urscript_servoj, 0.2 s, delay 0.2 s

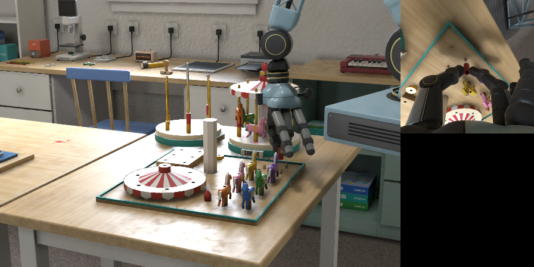R joints 10 26 25 144 -22 19 -121, 407 96 86, -10 4 -99, -90 42 11, 9, tips 0 -18 175, 30 115 165, 0 14 177, -30 116 164. Torso joints 482. Base. Camera -646 1410 575, 70 -67 -26, -70 -72 -1
servoj([0.1731, 0.4524, 0.4331, 2.5058, -0.3769, 0.3312, -2.1091])
rq_move(240)
set_thumb([0.000, -0.018, 0.175])
set_index([0.030, 0.115, 0.165])
set_middle([0.000, 0.014, 0.177])
set_ring([-0.030, 0.116, 0.164])
set_torso([0.482])
set_base([0.000, 0.000, 0.0000])

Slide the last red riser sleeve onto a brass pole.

servoj([0.2878, 0.4182, 0.5386, 2.3058, -0.2596, 0.5742, -2.1815])
rq_move(255)
set_thumb([0.000, -0.008, 0.171])
set_index([0.030, 0.102, 0.173])
set_middle([0.000, 0.000, 0.171])
set_ring([-0.030, 0.103, 0.173])
set_base([0.000, 0.000, -0.0001])
